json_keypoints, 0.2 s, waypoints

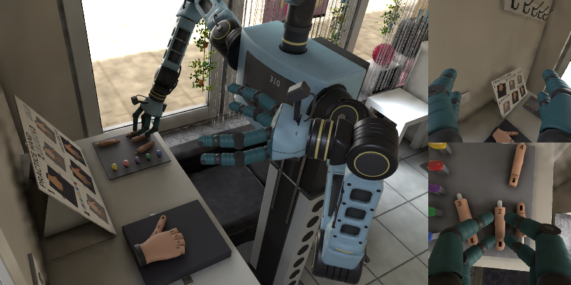R 294 -423 945, 48 2 -88, 3 -100 0, 13, tips 19 -15 130, 19 14 129, -19 14 129, -19 -14 129. L 410 229 1452, 61 -79 -10, -78 -62 11, 112, tips 19 66 131, 19 -66 131, -19 -66 131, -19 66 131. Base. Camera 695 618 1804, -44 -63 -63, -85 53 6
{"right": {"points": [236.6, -425.3, 1050.1, 293.4, -407.1, 944.7, 294.5, -439.8, 944.8], "thumb": [18.6, -15.3, 129.7], "index": [18.6, 13.7, 129.0], "middle": [-18.6, 13.6, 129.2], "ring": [-18.6, -13.7, 128.8]}, "left": {"points": [337.0, 323.9, 1463.4, 358.7, 188.8, 1458.7, 461.4, 270.0, 1444.8], "thumb": [18.6, 66.1, 131.0], "index": [18.6, -66.2, 131.0], "middle": [-18.6, -66.2, 131.0], "ring": [-18.6, 66.2, 131.0]}, "base": [0.0, 0.0, 0.000]}

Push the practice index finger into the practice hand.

{"right": {"points": [237.0, -425.4, 1037.5, 293.5, -403.3, 932.0, 294.9, -444.0, 932.1], "thumb": [18.6, -18.5, 131.8], "index": [18.6, 18.7, 131.5], "middle": [-18.6, 18.5, 131.6], "ring": [-18.6, -18.7, 131.2]}, "left": {"points": [338.0, 323.5, 1463.1, 359.8, 188.5, 1458.5, 462.5, 269.7, 1444.6]}, "base": [0.1, -0.1, 0.000]}
